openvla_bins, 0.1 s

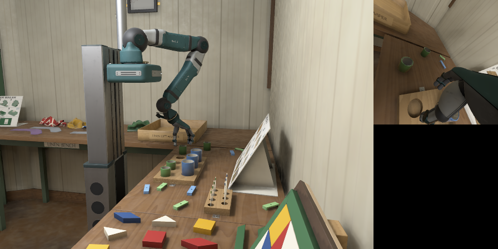R -23 97 1508, 0 99 17, 86 -8 50, 69, tips 15 5 124, 21 88 125, 4 88 125. Base. Camera 456, 0 -99 -17

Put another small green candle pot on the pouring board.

129 125 146 128 116 125 183 128 128 128 128 128 128 128 128 128 128 128 128
